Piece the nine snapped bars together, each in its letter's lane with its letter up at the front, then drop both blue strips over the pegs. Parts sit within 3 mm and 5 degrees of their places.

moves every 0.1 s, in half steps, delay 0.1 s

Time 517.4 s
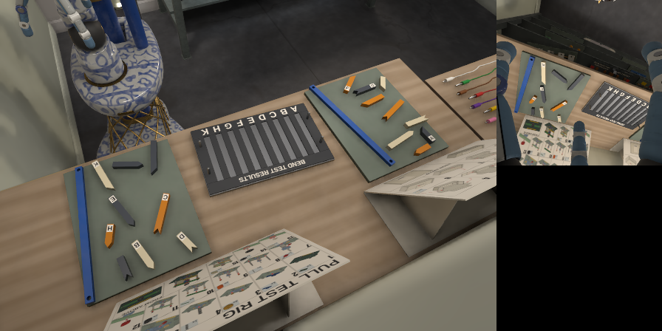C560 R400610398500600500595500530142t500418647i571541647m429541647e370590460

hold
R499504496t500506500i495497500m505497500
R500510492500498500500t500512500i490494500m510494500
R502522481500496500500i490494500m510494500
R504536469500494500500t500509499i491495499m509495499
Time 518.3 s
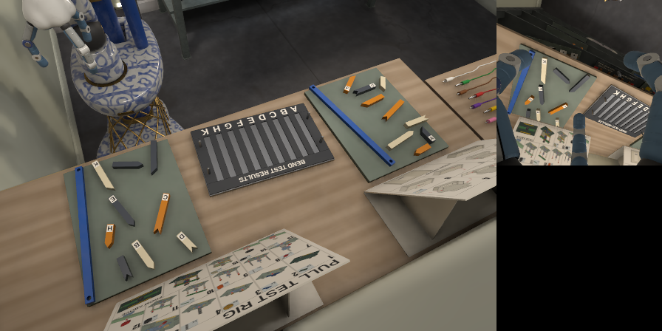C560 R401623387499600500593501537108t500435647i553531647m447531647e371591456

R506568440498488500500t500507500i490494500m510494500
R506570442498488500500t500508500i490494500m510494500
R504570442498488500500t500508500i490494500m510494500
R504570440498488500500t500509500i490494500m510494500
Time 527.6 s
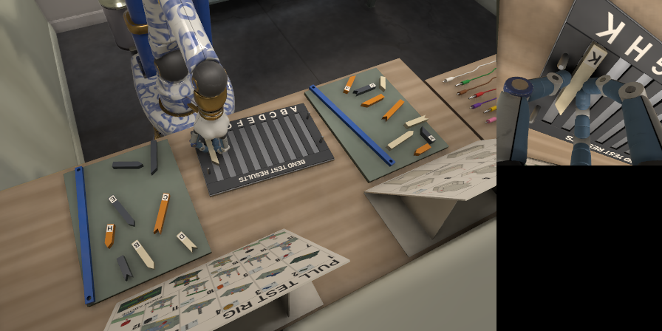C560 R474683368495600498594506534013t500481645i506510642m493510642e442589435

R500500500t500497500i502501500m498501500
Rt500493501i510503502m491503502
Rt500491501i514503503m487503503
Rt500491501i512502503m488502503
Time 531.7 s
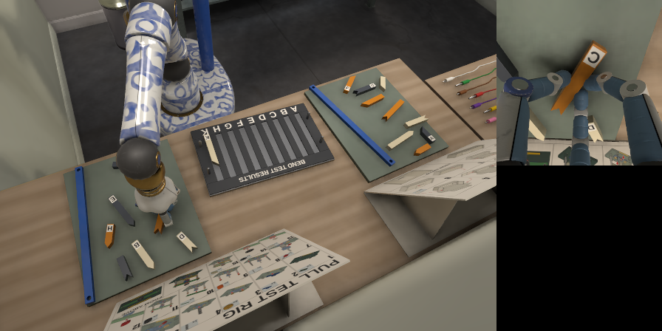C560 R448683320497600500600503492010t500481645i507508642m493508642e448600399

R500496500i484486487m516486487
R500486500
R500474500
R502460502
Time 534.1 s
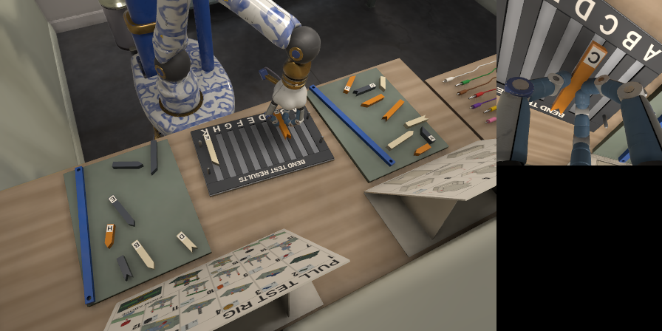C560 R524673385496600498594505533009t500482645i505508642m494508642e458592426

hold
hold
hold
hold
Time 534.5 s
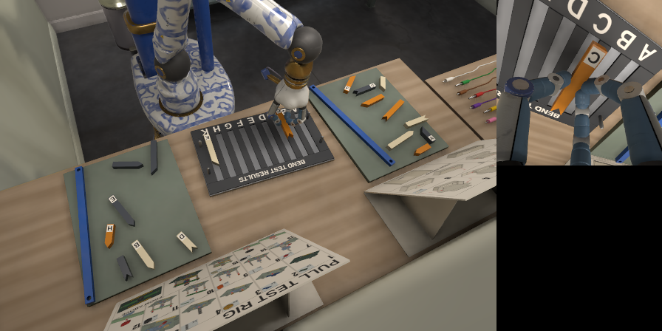C560 R526673386496600498594504533009t500482645i505508642m494508642e459592426

R500516498498500502500
R499532496497500505500
R500534498
R498526500
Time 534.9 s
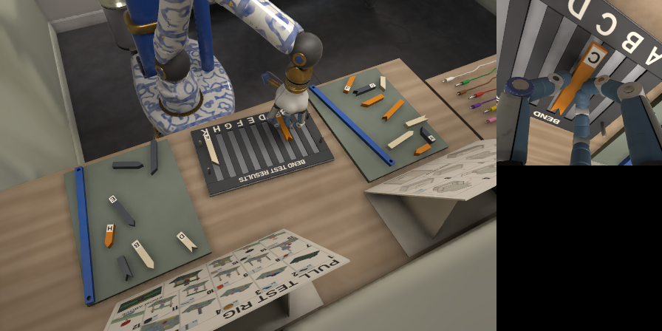C560 R525678386494600497594506533009t500482645i505508642m494508642e460593425

R500518500
R500510500
R500508500
R500506500
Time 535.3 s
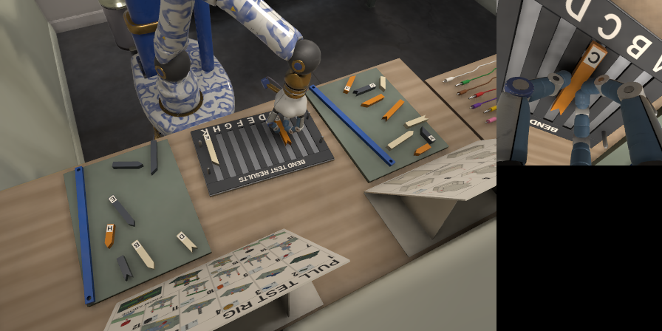C560 R525682386494600497594506533009t500482645i505508642m494508642e461593424

R500504500
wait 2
Rt500511495i492493494m509493494
R500498500t500500499i499500500m501500500
Rt500499500i501500500m499500500
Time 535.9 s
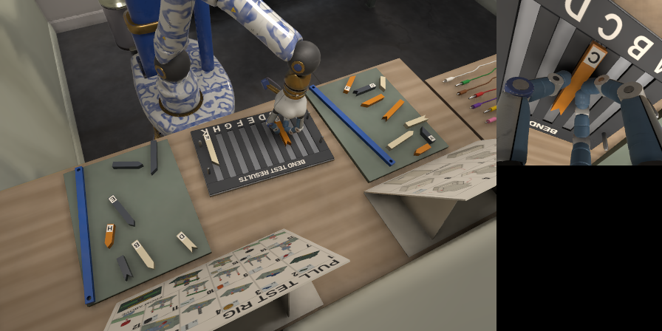C560 R525682386494600497594506533009t500482645i505508642m494508642e462593424

Rt500499500i501501500m499501500
Rt500499500i502501500m498501500
Rt500498500i502501500m498501500
Rt500494500i509503502m491503502
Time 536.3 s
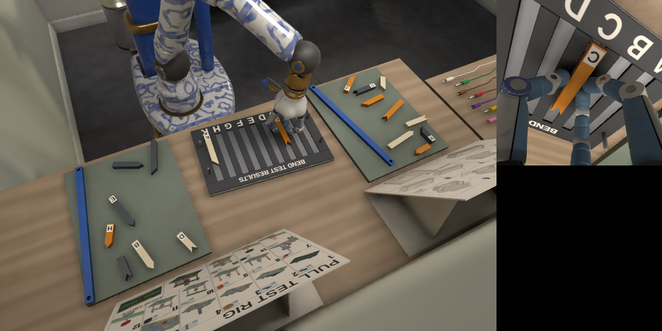C560 R525682386494600497594506533014t500479646i507509642m493509642e462593424

Rt500494500i512503503m488503503
Rt500497500i512503503m488503503
R500498500m492502502
R500488500i506502502m494502502
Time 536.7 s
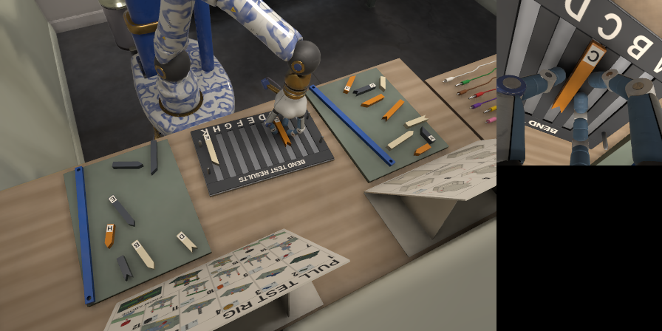C560 R525682386494600497594506533029t500473646i517512644m483512645e462593424

R500474500t500500501i505501502m495501502
R502460502i503501501m498500501
R507452505500504500500
R523458514500512500500
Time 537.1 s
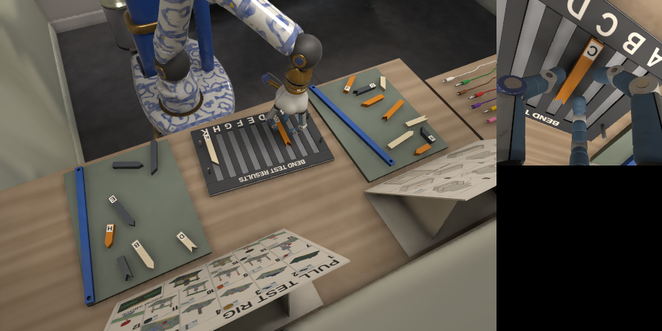C560 R526677386495600497594506533037t500473647i523513647m477513647e460593425

R542468524500524500500
R563484538500536500500i499500500
R580496549502548500500
R591500557502554500500
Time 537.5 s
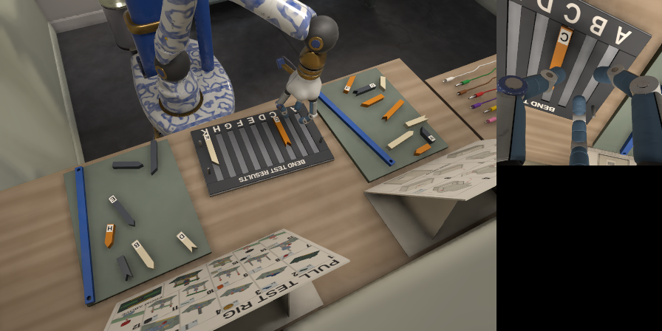C560 R534670391494600497599506516038t500473647i524514647m477513647e465594425

R598502561500558498500
R601502563499560496500e576538511
R601500563501560496500e579544516
R601500563500560498500
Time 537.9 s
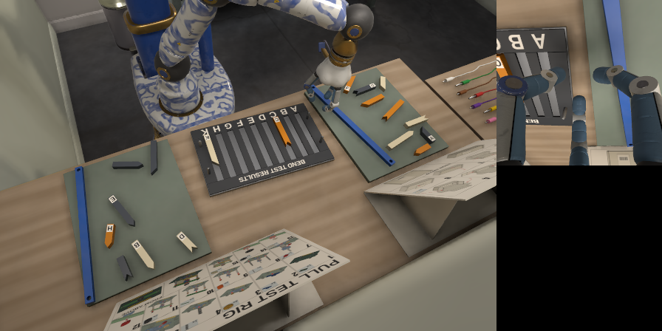C560 R556670405494600500596506472037t500473647i523514646m477513647e481602425

R598502561500560498500
R598504561499558496500
R595504556499556496500
R577506545499544496500
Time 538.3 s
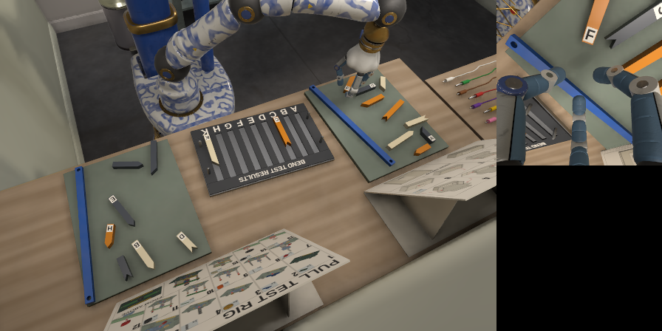C560 R578670419496600502574505433037t500473647i523514646m477513647e501617429

R554510532500532498500
R526508517500518498500
hold
hold
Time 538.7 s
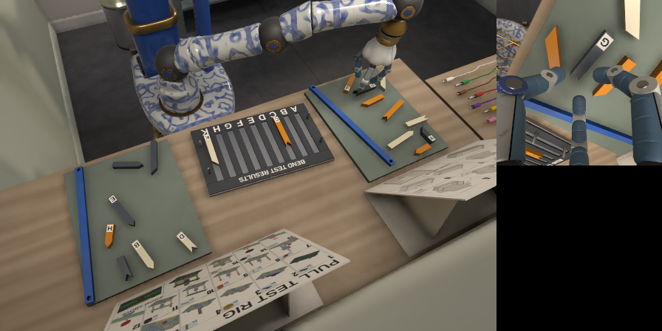C560 R590672427497600502554503416037t500473647i523514646m477513647e516640433

hold
hold
hold
hold
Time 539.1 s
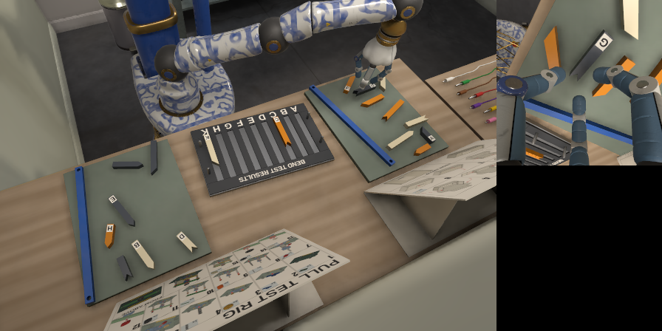C560 R590672427498600502554503416037t500473647i523514646m477513647e516640433

R500500500e496490499
Re490474500
Re488464500
Re486458501
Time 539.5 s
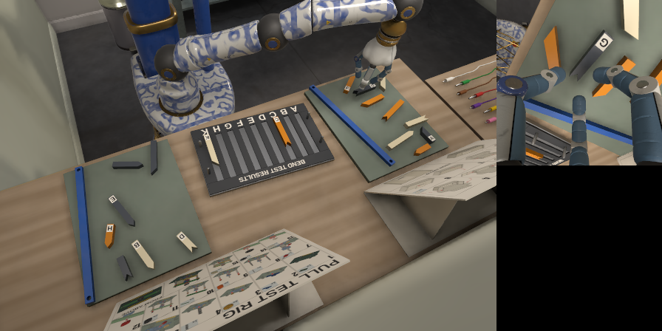C560 R590672427498600502554503416037t500473647i523514646m477513647e515637433

Re486456501
R500500500e488454500
Re488454500
Re490452500
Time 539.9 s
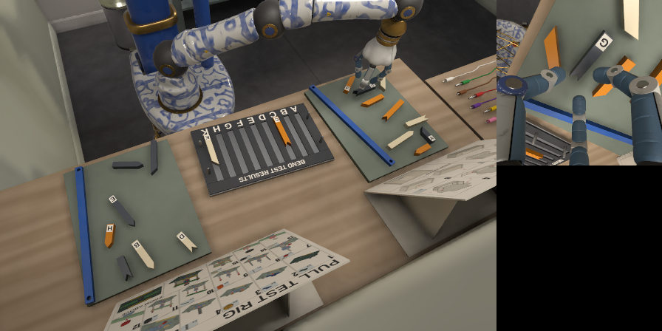C560 R590672427498600502554503416037t500473647i523514646m477513647e513628433

R500500500e492452500
Re492452500
Re494452499
Re496452499
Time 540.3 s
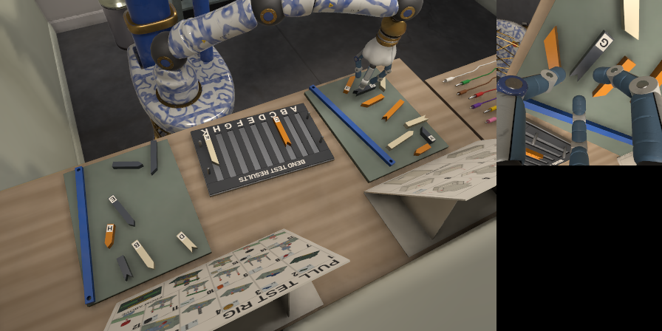C560 R590672427498600502554503416037t500473647i523514646m477513647e511618433

Re498454500
Re498456500
Re500458500
R498500498e500458500
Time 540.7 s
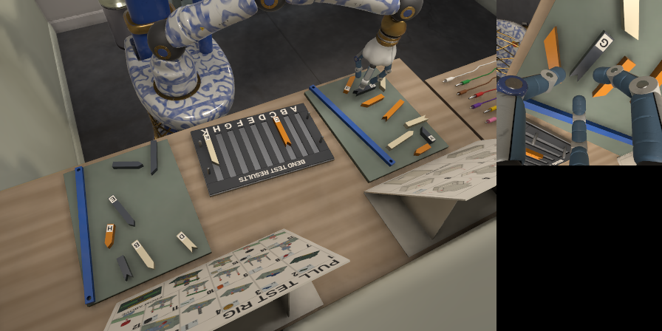C560 R590672427498600502554503416037t500473647i523514646m477513647e511608433

Re502462500
Re502464500
R500498500e504466499
Re504468499
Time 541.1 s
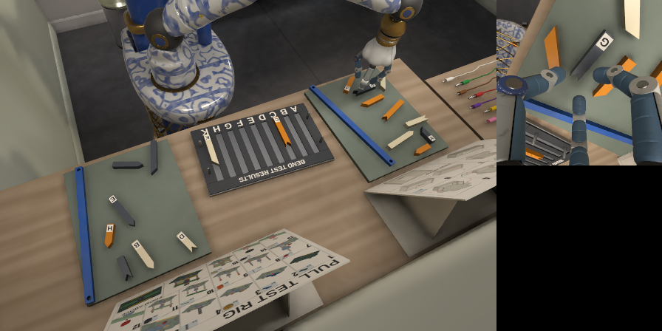C560 R590672427498600502554503416037t500473647i523514646m477513647e511599433

Re504472499
Re504476499
R500498500e502480500
Re502482500
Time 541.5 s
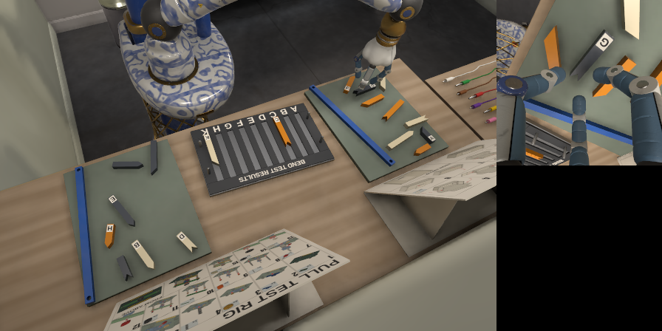C560 R590672427498600502554503416037t500473647i523514646m477513647e512593432

hold
Re502490500
hold
hold
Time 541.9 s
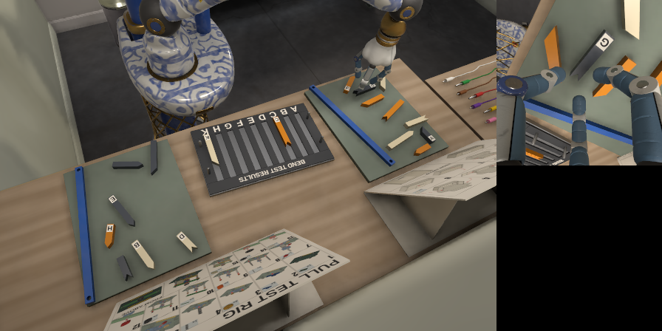C560 R590672427498600502554503416037t500473647i523514646m477513647e513591432

R500498500
hold
hold
hold
R511510502500506500500
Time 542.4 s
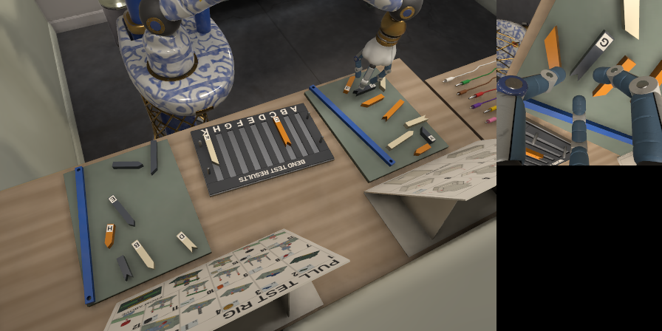C560 R590672427498600502554503416037t500473647i523514646m477513647e513590432

R523520503500512500500
R527524505500512498500
R525524503500512498500
R515530503
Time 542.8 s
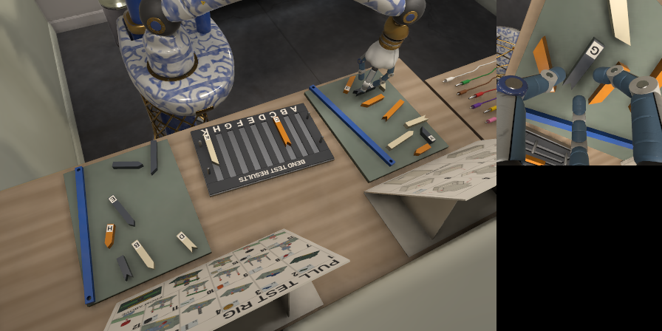C560 R594675427498600503549503413037t500473647i523514646m477513647e516596433

R504536501
R500526500
R500512500
hold
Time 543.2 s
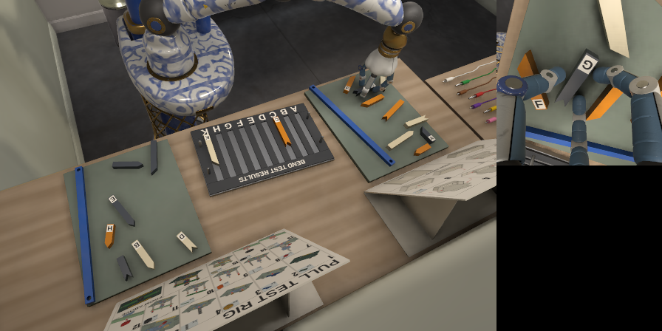C560 R596682428498600503546503411037t500473647i523514646m477513647e518602433

hold
Rt500504500i498498500m503499500
R500498500t500509500i493496500m508496500
Rt500505500i497498500m504498500
Rt500507497i491495496m510494496
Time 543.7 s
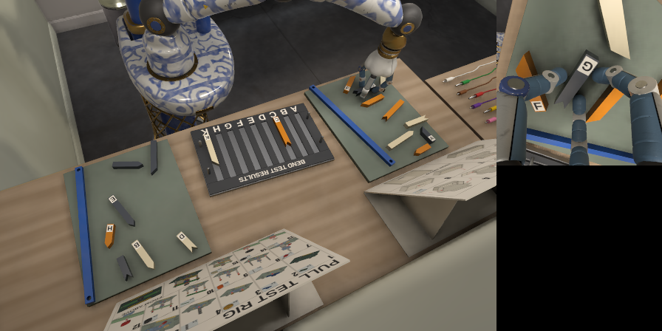C560 R596682428499600502546503411032t500477647i521512647m479512647e518602433

Rt500515493i481489490m519489490
R498498500t500523488i473484483m527484482
Rt500523488
R500496500t500524487i487485490m514485489
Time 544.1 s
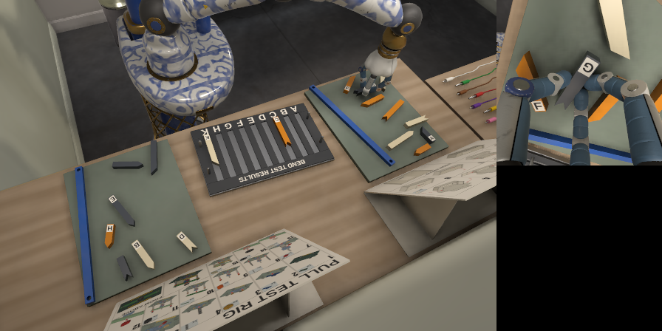C560 R596682428499600503546503411011t500482646i507509642m493509642e518602433

R500486500t500523488i485486488m516486487
R500472498
R498458498
R491452496500498500500
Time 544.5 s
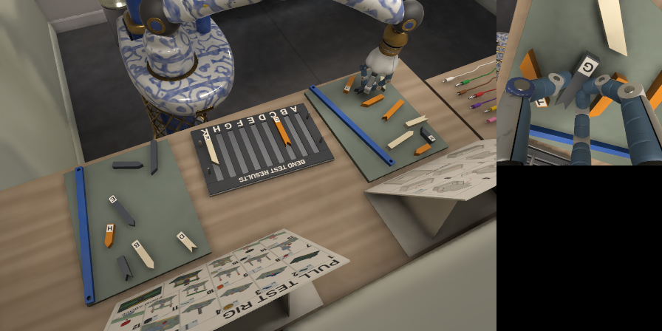C560 R596679428499600503546503411009t500482646i506508642m495508642e518600433

R473458489500490500500
R453468479500482500500t500522488
R429480464500472500500
R407492454500464502500
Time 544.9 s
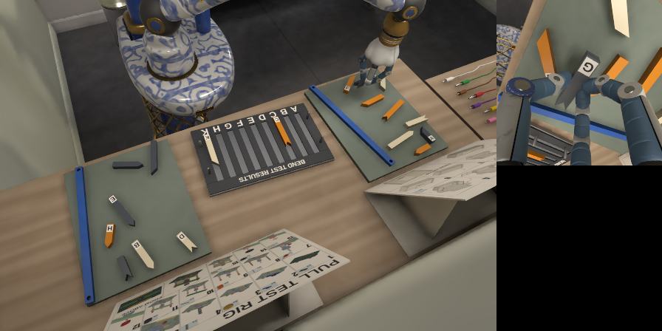C560 R590671425499600502552502415009t500482646i506508642m495508642e512590432

R393498449500460502500
R387498446500456502500
R382498445500454502500
R382498445500454502500
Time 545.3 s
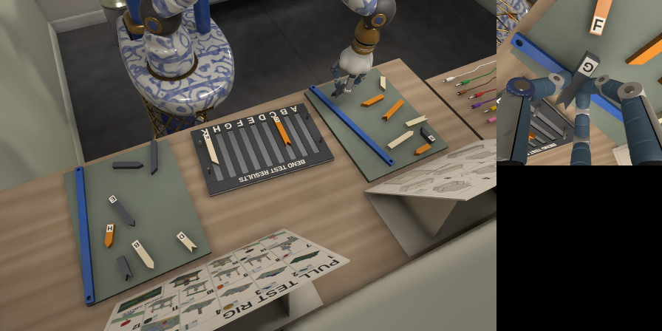C560 R568670414498600502576502435009t500482646i506508642m495508642e497571425

R384498444500454502500
R384498444500454502500
R384498444501454504500
R384500442501456504500
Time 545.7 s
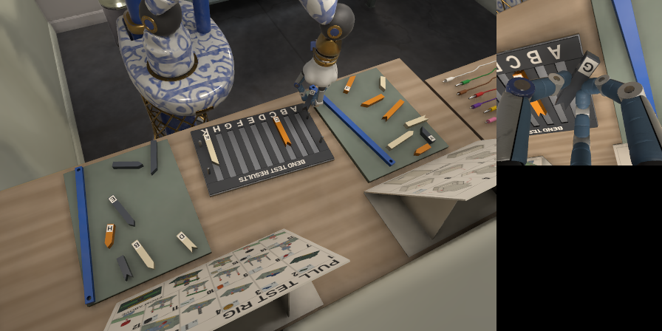C560 R542670402498600501594502465009t500482646i506508642m495508642e480560420

R384500442500456502500
R384498444500454502500
R384500444498454502500
R389504445498456502500
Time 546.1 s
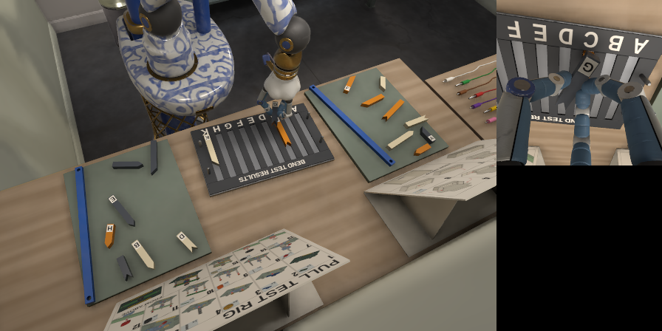C560 R516670389497600501600503499009t500482646i506508642m495508642e465554418

R402508451500462502500
R420514459500470502500
R445516473498478502500
R468512484498486502500
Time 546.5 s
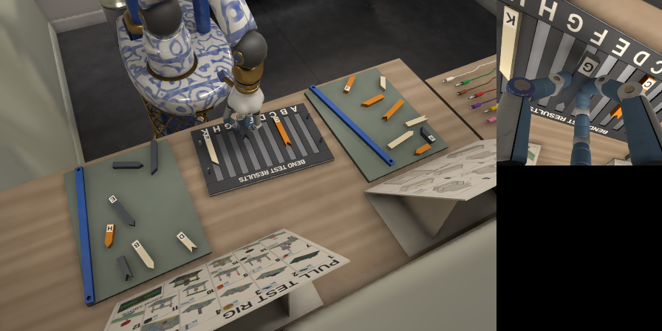C560 R495672379497600500596503528009t500482646i506508642m495508642e456551418

R486506493
hold
R500500498
hold
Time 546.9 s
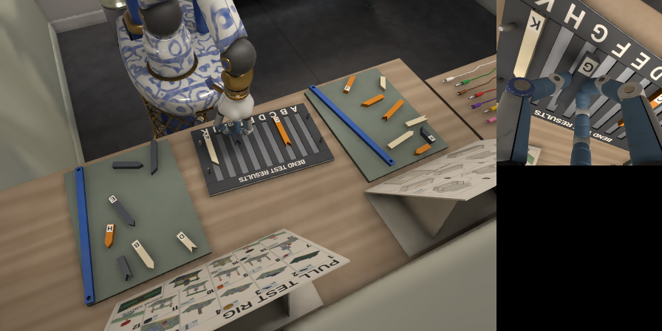C560 R490674376496600499594504534009t500482646i506508642m495508642e455551417

R500502500
R502516500498500502500
R502530500498502502500
R500532500
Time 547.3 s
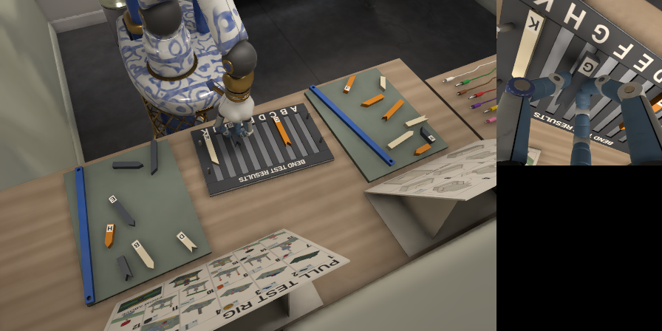C560 R490676376495600498594505534009t500482646i506508642m495508642e456552416

R500526502
R500518502
R500512500
R498506498
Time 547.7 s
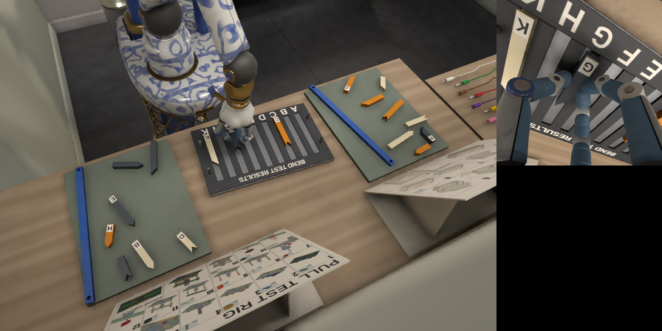C560 R491682376495600498594505533009t500482646i506508642m495508642e459554412

R500506500
R500504500
hold
hold
R500500500t500512495i492493494m508492494
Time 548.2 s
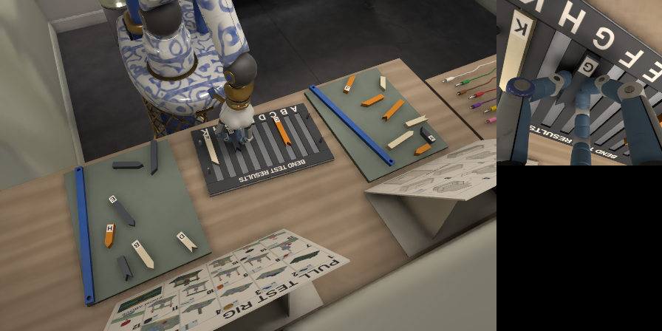C560 R490683376495600498594505533009t500482646i506508642m495508642e460554411

Rt500499500i499500500m501500500
Ri501500500m499500500
R500500500t500498500i501501500m499501500
Rt500498500i502501500m498501500
